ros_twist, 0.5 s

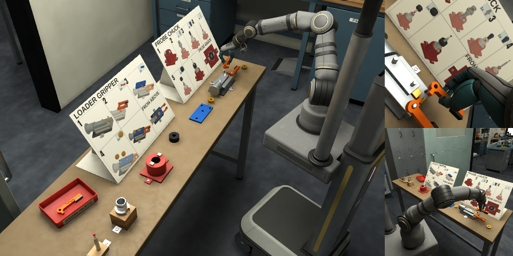R 574 -35 80, 1 -6 -100, 92 39 -1, 8, tips 13 27 104, 18 48 105, 4 49 105. Base. Camera -399 1173 1048, 52 -53 -67, -71 -71 1

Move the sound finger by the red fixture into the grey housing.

twist: {linear: {x: -0.002, y: 0.000, z: -0.013}, angular: {x: 0.01, y: -0.01, z: -0.12}}
gripper: {position: 0.000}
thumb: {thumb_x: 0.000, thumb_y: 0.000, thumb_z: 0.000}
index: {index_x: 0.000, index_y: 0.000, index_z: 0.000}
middle: {middle_x: 0.000, middle_y: 0.000, middle_z: 0.000}
cmd_vel: {linear: {x: 0.000, y: 0.000}, angular: {z: 0.000}}
